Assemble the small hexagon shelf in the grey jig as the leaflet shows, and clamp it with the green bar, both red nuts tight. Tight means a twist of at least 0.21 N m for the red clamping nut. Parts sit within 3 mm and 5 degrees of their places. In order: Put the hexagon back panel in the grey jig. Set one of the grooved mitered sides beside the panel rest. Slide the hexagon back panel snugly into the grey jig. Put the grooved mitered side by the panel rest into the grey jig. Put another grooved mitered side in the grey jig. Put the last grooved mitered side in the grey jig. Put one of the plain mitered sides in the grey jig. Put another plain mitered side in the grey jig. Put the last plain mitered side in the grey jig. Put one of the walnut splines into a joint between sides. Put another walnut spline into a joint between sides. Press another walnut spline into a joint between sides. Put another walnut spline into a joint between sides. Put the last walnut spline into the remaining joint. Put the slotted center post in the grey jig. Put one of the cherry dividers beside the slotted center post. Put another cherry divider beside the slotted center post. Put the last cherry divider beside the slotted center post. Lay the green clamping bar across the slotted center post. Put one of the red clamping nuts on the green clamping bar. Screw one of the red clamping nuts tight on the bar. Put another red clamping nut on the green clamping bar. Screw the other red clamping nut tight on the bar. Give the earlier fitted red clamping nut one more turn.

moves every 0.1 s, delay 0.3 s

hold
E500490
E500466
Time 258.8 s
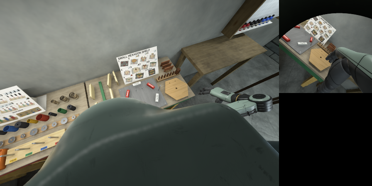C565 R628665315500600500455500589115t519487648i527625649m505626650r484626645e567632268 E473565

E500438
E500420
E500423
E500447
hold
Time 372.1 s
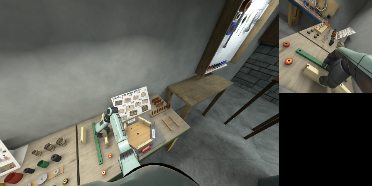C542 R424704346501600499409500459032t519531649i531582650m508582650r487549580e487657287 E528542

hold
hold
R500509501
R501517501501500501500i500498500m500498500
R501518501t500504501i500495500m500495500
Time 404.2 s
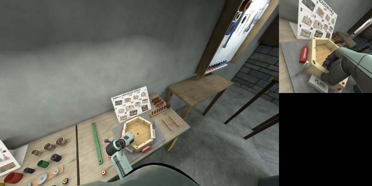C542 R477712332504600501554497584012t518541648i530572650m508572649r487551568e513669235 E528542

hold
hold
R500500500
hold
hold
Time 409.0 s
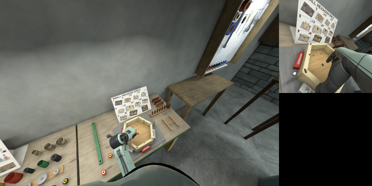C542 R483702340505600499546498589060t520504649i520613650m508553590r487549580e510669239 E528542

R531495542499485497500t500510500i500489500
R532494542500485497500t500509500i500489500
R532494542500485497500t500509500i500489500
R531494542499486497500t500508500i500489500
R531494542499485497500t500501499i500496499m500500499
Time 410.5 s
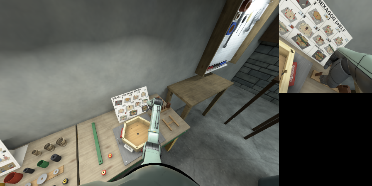C542 R535696407520598501464506593014t519533648i520579650m508552589r487548580e520653298 E528542

hold
hold
hold
R500502500
R499509500e500508501
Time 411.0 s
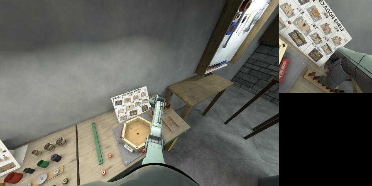C542 R539696413522598503458507590016t519532648i520581650m508552590r487548580e523648304 E528542

R499517500e500516501
R500520500e500520501
R501517500e500519501
R500510500e500513501
R500503500
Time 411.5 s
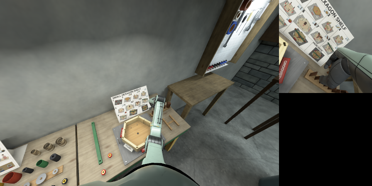C542 R539697413522598503458507590016t519532648i520581650m508552590r487548580e523650304 E528542

hold
hold
hold
R500502500499499500500t500502500i500498500
R500504499t500503500i500497500m500500499r500500499
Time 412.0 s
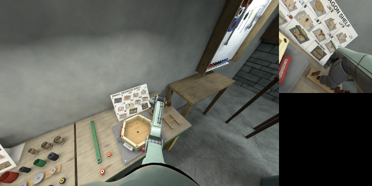C542 R539696413522598503458506590016t519532648i520581650m508552590r487548580e523648304 E528542

R500504499t501509498i501492498m500500497r500501497
R500504499t500502500i500498500m500501500r500500499
R500502500t500499500i500501500r500500501
Rm500500502
hold
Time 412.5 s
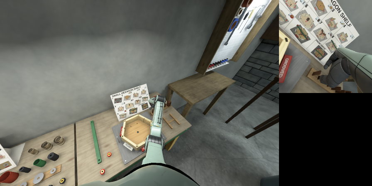C542 R539697413522598503457507590011t520535648i521577650m508552589r487548579e523648304 E528542

hold
R499506500501499500500
R499513501t500501500
R500515500t500504500i500497500
R500512500
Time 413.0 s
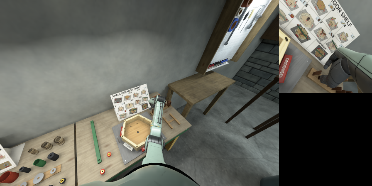C542 R539699413522598503456507590012t519534648i521578650m508552590r487548580e523649304 E528542

R500507500i500497500
Rt500503500i500496500
hold
Rt500503500i501496500
Rt500503500i501496500
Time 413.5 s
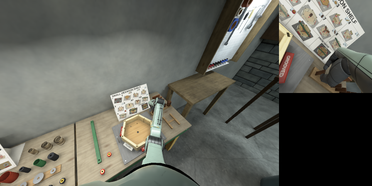C542 R539704413522598503456507590007t520538648i521575650m508552590r487548580e523649303 E528542

hold
Ri500497499m500500499r500500499
R500497500t501509497i501491497m500500497r500500497
R500493500t501516494i502485494m500499496r500500496
R500482500t502516494m500500496
R500472497t502516495i503484494m500500496r500500496
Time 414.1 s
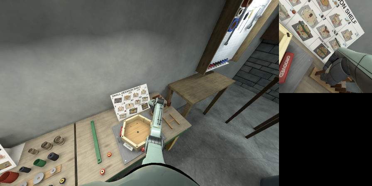C542 R539704413522598504456506590002t520540649i522571650m508552589r487548579e523649303 E528542

R499463490500504500500m500500496
R498460481500508500500m500500496r500500497
R496462472500511500500m500500496r500501497
R495468466500513500500
R495471463500515500500m500500496r500501497
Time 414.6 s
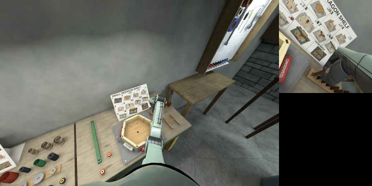C542 R538689410522598504460506591000t520542648i522570649m508552583r487548574e522651300 E528542

R495475458499518501500
R494479453499520501500m500501497r500501497
R494489450500521500500
R493498447500521500500
R493505446500522500500m500501499r500501499
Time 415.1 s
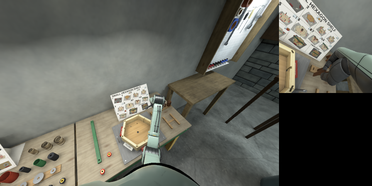C542 R536674392521598500484504599000t520542648i522570649m508552578r487550570e518658290 E528542

R493509446500522499500
R494511446499522499500
R494511448499522500500
R494510452500520500500
R495508458500517499500
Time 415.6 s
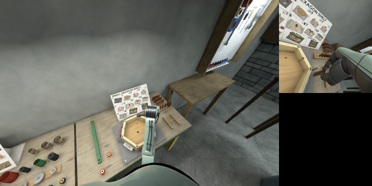C542 R532672363520598495524501597001t520542648i522570649m508554576r487551567e510667268 E528542

R497506471499512499500
R498504485499507500500
R499503495499503500500
R500502499
hold
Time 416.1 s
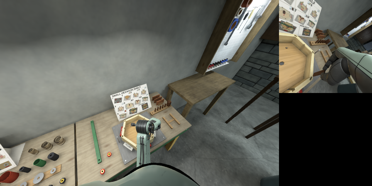C542 R529677339517598490556499583001t520542648i522570649m508554576r487551567e507670247 E528542

R500500499499500500500
hold
hold
hold
R500505500500501500500
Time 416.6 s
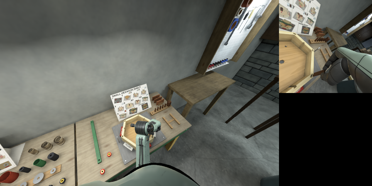C542 R529677338517598488557500582001t520542648i522570649m508554576r487551567e507670247 E528542

R501510499
R501511499
R501510499
R501508500
R500507500
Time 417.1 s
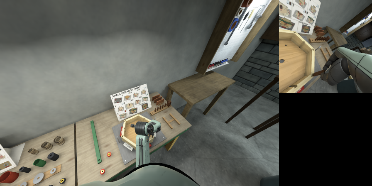C542 R530681337517598488558500582001t520542648i522570649m508554576r487551567e507670244 E528542

hold
R500501500t503516495
hold
hold
R500505500
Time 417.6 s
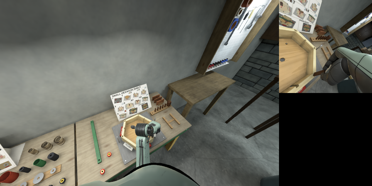C542 R530684337517598488558500582001t520542648i522570649m508554576r487551567e507670243 E528542

R500512500
R500518500
R500521500
R500521499
R500519500t502512496i501488496
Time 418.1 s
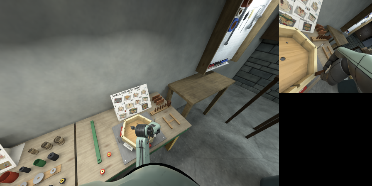C542 R530689337517598488558500582001t520542648i522570650m508554576r487551567e507670240 E528542

R500511500t501504499i501496499
Rt500499500i500501500
hold
Rt500499500
R500500500t500499500i500501500
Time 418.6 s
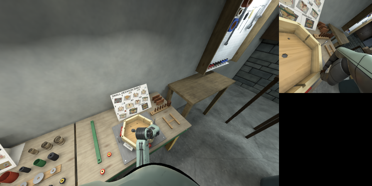C542 R530696337517598488558500582003t520541648i522571650m508554576r487551567e507669236 E528542

Rt500498500i500502500
hold
Rm500500501r500500501
Rt500498500i499501500m500501504r500498506
Ri499502500m500498508
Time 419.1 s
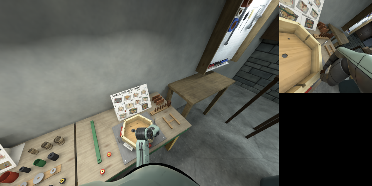C542 R530696337517598488558500582006t520539648i522573650m508554576r487551567e507669236 E528542

Rm500496507r500499506
Rm500499507r500499507
hold
Rm500502504r500499504
Rt499496500i499503500m500500503
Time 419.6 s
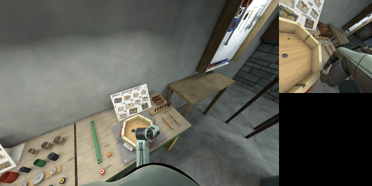C542 R530696337517598488558500582008t520537648i521576650m508551583r487549574e507669236 E528542

R501497503500499501500t500494500i499505500r500500501
R502493509500497501500m500500502
R504486521500492501500
R508480534501487502500
R510481544501483504500
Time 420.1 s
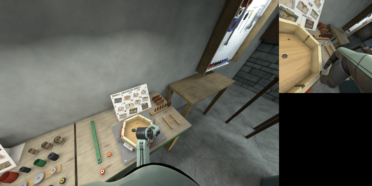C542 R530695339516598488556500583015t520532648i520580650m508552589r487548580e507669239 E528542

R511486549500481504500t500500501
R512492552500480504500
R512497552501480505500
R512499552501480505500
R512500552500480504500
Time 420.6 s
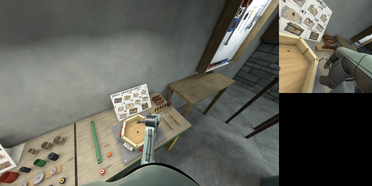C542 R535687363513599493526503596017t520531649i520581650m508553590r487548580e511668262 E528542

R511500550500480504500
R511500548500481504500
R510501543500484503500
R508503538500486503500
R507505535500486503500
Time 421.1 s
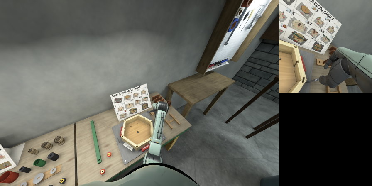C542 R541687389508600495492506599017t520531649i520581650m508553590r487548580e519661283 E528542

R506507530500488502500
R505510526500490502500
R505513524500491502500
R505514521500493501500t500502500i500498500
R503516515500495501500t500505499i500497499m500500499
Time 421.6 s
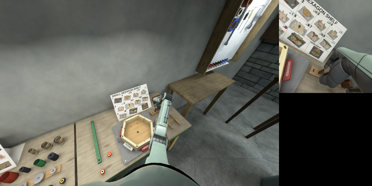C542 R546690410504600494464507593017t520531649i520581650m508553590r487548580e530644307 E528542

R501516508500496500500t500502500i500500501m499500500
R500511503t500502500i500499500
R499505500t500506499i501494499m500500498r500500498
Rt500499500i500499500m500500501r500500501
R500501500m500500501r500500501
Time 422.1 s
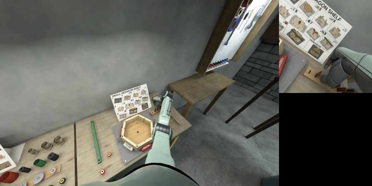C542 R547697417503600493455508589013t520534649i520580650m508553589r487548580e534634316 E528542

Rr500500501
hold
hold
R499507500500500501500
R499513500t500503500i500497500
R500515500t500506500i501494500
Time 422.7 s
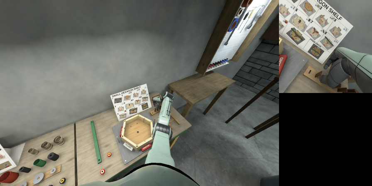C542 R547697417504600494455507589013t520533649i520579650m508553590r487548580e534635316 E528542

R500512500i501494500
R500507500t500505500i501494500
Rt500504500i500494500
R500499500500499500500t500504500i500494500
Rt500503499i500496499
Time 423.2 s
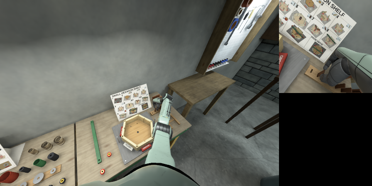C542 R547704417503600494455507589005t520539649i521574650m508553590r487548580e534634316 E528542

Rt501510497i502490496m500500497r500500497
Rt502516494i503485493m500499496r500500496
Rt502518494i503483494
R500497500t502518494i503483494m500500496r500500496
R500493500m500500496
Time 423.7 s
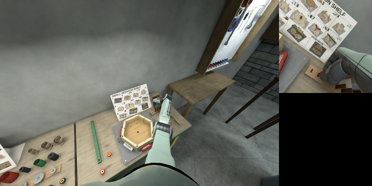C542 R547704418503600494454507589002t520540649i521570651m508553589r487548579e534633317 E528542

R499483498m500500496r500500497
R497473497m500500496r500501497
R491468491
R485467486500500500500m500500496r500501497
R481469482
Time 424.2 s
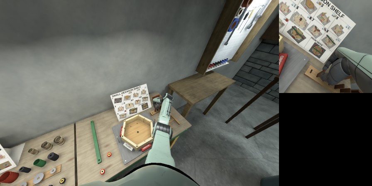C542 R547698417503600494454507589000t519542648i522570650m508552582r487549573e534635315 E528542

R476472477m500500497r500501497
R473474474500501501500
R469480471m500501498r500501498
R464487466
R461494463499500501500
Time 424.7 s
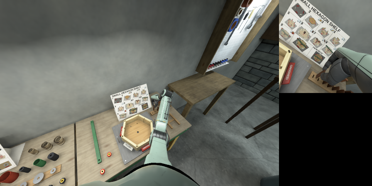C542 R538683409503600495455506589000t519542648i523570650m508552578r487550569e529644308 E528542

R461499463
R461501463500500501500
R461502463
R462502463
R461502463499500501500
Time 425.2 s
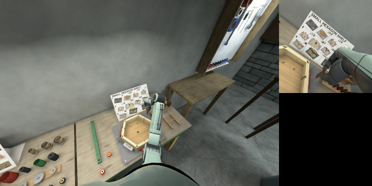C542 R519676391502600497456504590001t519542648i523570650m508553576r487551567e519656293 E528542

R461502463500500501500
R461502463500500501500
R461502463t504517495m500501500r500501500
R462502464500500501500
R462501464
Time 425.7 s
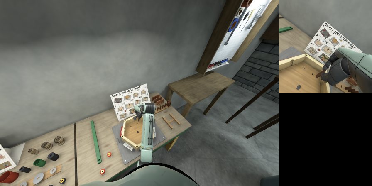C542 R498676370502600498456503590001t519542648i523570650m508553576r487551567e509665274 E528542

R462501463500500501500
R465501466
R469501470500500501500
R478500479
R488500489
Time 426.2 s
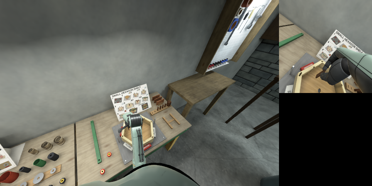C542 R474677348501600499457501590001t520542648i523570650m508554576r487552567e505669253 E528542

R495500496
hold
R500500500
hold
hold
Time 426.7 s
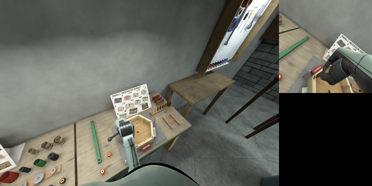C542 R466677340501600499457501590001t520542648i523570650m508554576r487552567e506669249 E528542

R500506500500502500500
R500511501499503501500
R500512501
R500510501
R500509500
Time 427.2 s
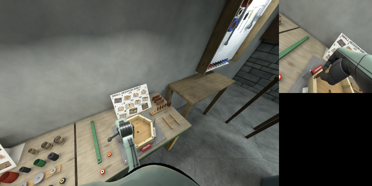C542 R466679340500600499459501591001t520542648i523570650m508554576r487552567e506669248 E528542

R500507500
R500504500
hold
hold
hold
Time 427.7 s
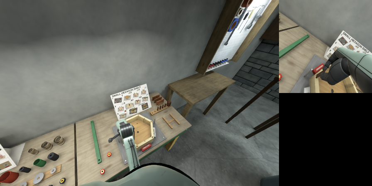C542 R466684340499600498459501591001t520542648i523570650m508554576r487552567e507670245 E528542

R500504500
R500508500
R500512500
R500515500
R500516500
R500517499
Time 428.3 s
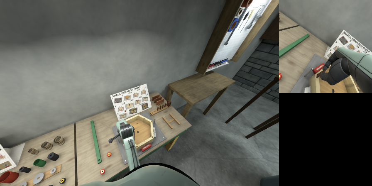C542 R466686340499600498459501591001t520542648i523570650m508554576r487552567e507670244 E528542

R500516500
R500514500t503513496i501487496
R500508500t501504499i500496499
Rt500499500i501500500
R500500500i501500500
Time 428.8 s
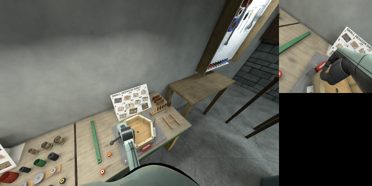C542 R466696340499600498459502591001t520542648i523570650m508554576r487552567e509669240 E528542

Rt500499500i500500499
Ri500501500
Rt500497500i499503500
Rt500496500i500504500
Rm500500501r500500501
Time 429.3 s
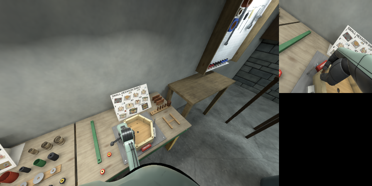C542 R466697340499600498459501591004t520540649i523572651m508554576r487552567e509669239 E528542

Rt500499500i499502500m500501504r500498505
Rm500498508r500497508
Rm500499505r500497508
Rm500498508r500499506
Rt499500500m500500506r500500504
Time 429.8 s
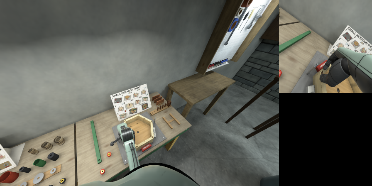C542 R466697340499600498459501591010t520536649i522576650m508555578r487550570e509669239 E528542

Rm500500506r500500503
Rt499499500i499501500
R500497500t500495500i499504500
R500495500i499505500
R500494500
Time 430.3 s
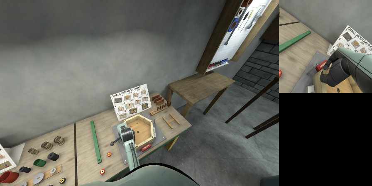C542 R466697340499600498459501591009t519536649i521576651m508553588r487549579e509669239 E528542

R500495500
R500497500
hold
hold
hold
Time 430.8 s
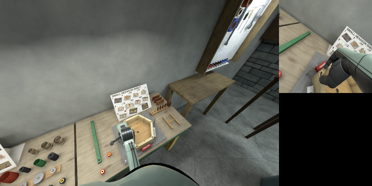C542 R466695340499600498459501591016t519532649i520581651m508553589r487548579e508669240 E528542

B500500495
B500500486
B500500475
R501499500500501500500 B500500466
B500500458
R501500500 B500500451
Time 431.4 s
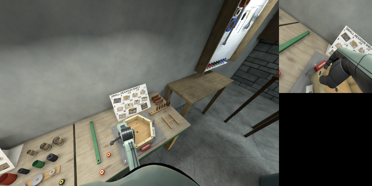C542 R466694340499600498459501591016t519532649i520581651m508553589r487548579e509670240 E528542

B500500445
B500500441
B500500438
B500500437
B500500438
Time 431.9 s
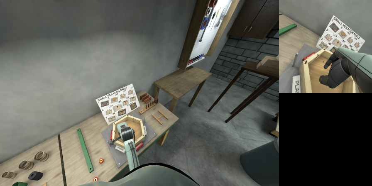C542 R466694340500600498460501592016t519532649i520581651m508553589r487548579e509669240 E528542

B500500441
B500500445
B500500451
B500500457
B500500465
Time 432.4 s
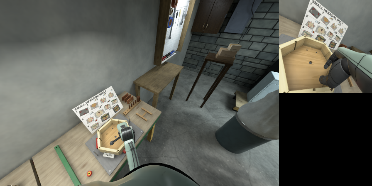C542 R466694340499600498460501592016t519532649i520581651m508553589r487548579e508670240 E528542

B500500474
B500500484
R499500500
B504500499
B513500500
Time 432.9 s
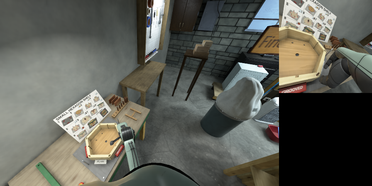C542 R466694340499600498460501592016t519532649i520581651m508553589r487548579e508670240 E528542

B523500501
B531500501
B538500500
B545500500
B551500500
